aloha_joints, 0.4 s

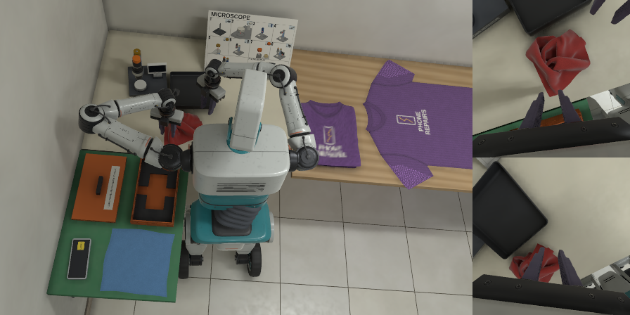R joints 113 -10 -125 72 -46 62 -70, 441 93 96, -7 7 -99, -73 -68 0, 36. L joints 113 67 -121 134 -91 77 -132, 325 265 78, 0 0 -100, -29 -96 0, 36. Torso joints 338. Base. Camera -706 199 1789, 47 -12 -88, -5 -99 10
[1.972, 1.165, -2.120, 2.334, -1.583, 1.338, -2.309, 0.28, 1.980, -0.178, -2.184, 1.253, -0.797, 1.089, -1.227, 0.28, 0.338, 0.000, 0.000, 0.000]

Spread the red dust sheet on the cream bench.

[1.910, 1.153, -2.161, 2.340, -1.667, 1.281, -2.408, 0.28, 1.744, -0.280, -2.064, 1.005, -1.002, 1.161, -1.067, 0.28, 0.340, 0.000, 0.000, 0.000]
